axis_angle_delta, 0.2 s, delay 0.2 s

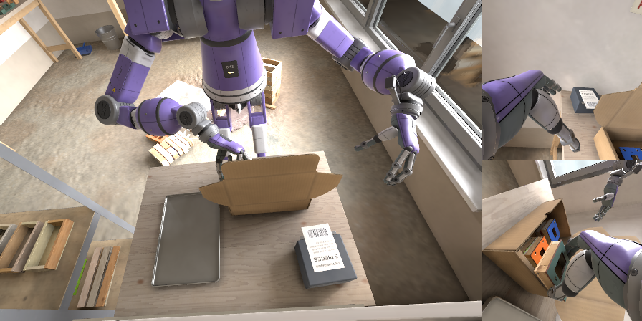R 390 -14 119, 67 -2 -74, 3 100 0, 67, tips 15 7 124, 24 89 125, 7 89 125, -10 43 56. L 435 364 191, 24 -66 -71, -96 -26 -9, 96, tips 15 12 123, 21 -106 124, 4 -106 125, -13 -107 122. Base. Camera 743 50 690, -58 -6 -81, 4 99 -10

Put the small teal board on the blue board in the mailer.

right position: 0.5 9.9 0.1; rotation: -0.15 -0.07 0.99 0.9; gripper: 5.2; thumb: 0.1 1.8 -0.1; index: 0.0 -1.0 0.0; middle: 0.0 -0.9 -0.1; ring: 0.0 -0.1 0.1
left position: 0.0 0.0 0.0; rotation: -0.82 -0.54 -0.19 0.1
base: 0.0 0.0 0.0
